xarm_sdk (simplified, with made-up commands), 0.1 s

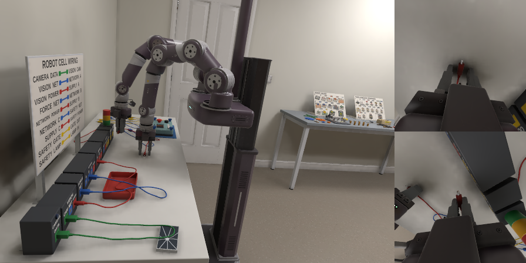R 487 -94 897, 1 0 -100, 92 -40 1, 11. L 351 -10 813, 0 0 -100, 100 -1 0, 36. Base. Camera 305 1198 1322, -16 -94 -29, -98 14 12
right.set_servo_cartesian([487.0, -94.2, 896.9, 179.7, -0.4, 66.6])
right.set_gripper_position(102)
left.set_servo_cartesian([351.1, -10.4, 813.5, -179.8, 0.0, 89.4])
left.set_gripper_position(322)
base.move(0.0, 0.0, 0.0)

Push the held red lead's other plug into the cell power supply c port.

right.set_servo_cartesian([487.1, -94.2, 896.9, 179.7, -0.3, 66.6])
right.set_gripper_position(4)
left.set_servo_cartesian([351.3, -9.9, 813.7, -179.8, 0.0, 89.4])
left.set_gripper_position(0)
base.move(-0.1, -0.1, 0.0)
